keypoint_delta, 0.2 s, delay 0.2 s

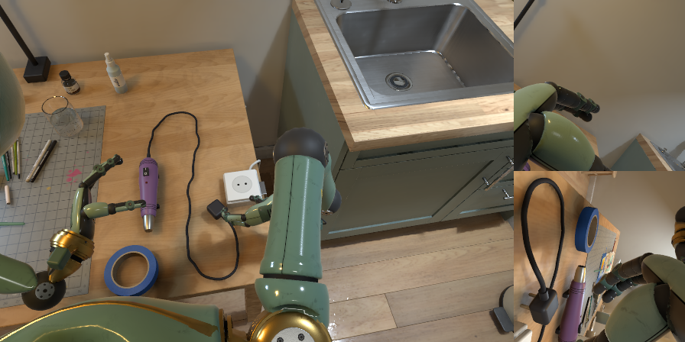R -21 663 336, -52 61 60, -80 -9 -60, 55, tips 13 6 105, 18 73 106, 3 73 105. L -214 500 299, 82 2 57, 56 11 -82, 81, tips 13 10 103, 18 -89 104, 3 -89 105. Camera 1517, 2 84 54, 100 -2 0

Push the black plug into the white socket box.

R504515498497500499500514480t500500500i500500500m500500500 L500500500500500500500500500
